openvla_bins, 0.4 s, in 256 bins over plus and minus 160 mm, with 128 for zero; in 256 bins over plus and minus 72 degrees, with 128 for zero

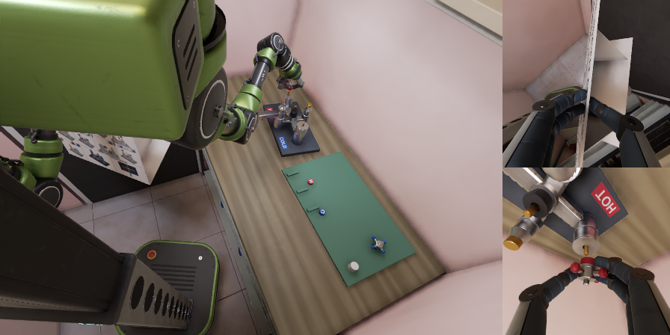R 170 -355 1039, 17 17 97, -89 -39 23, 19, tips 0 -17 144, 12 20 145, -12 18 145. L -563 -189 800, -36 54 76, 35 -67 65, 0, tips 0 7 144, 12 -6 146, -12 -7 146. Base. Camera 1671, 8 -56 -82

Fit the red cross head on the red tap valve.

128 131 131 136 133 113 7 128 128 128 128 128 128 128 128 128 128 128 128 128 128 128 0 128 128 128 128 128 128 128 128 128 128 128 128
